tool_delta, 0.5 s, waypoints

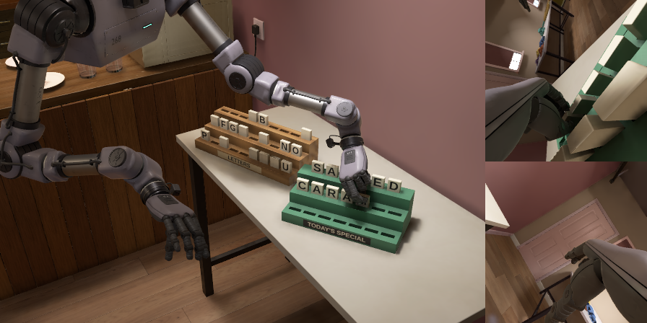R -153 751 867, 10 79 -60, 69 -49 -53, 96, tips 15 -12 123, 26 105 124, 5 106 125, -16 106 122, -40 102 103. L 297 866 1219, 45 86 -24, 48 0 88, 10, tips 14 -34 124, 21 -58 125, 5 -59 126, -12 -43 56, -28 -41 51. Base. Camera 965, -2 52 86, 100 4 0

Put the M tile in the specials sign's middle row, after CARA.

R500500500500501500500t500500500 L500500500500500500506t500503500i500497500m500496500r500500500l500501500 B500500500
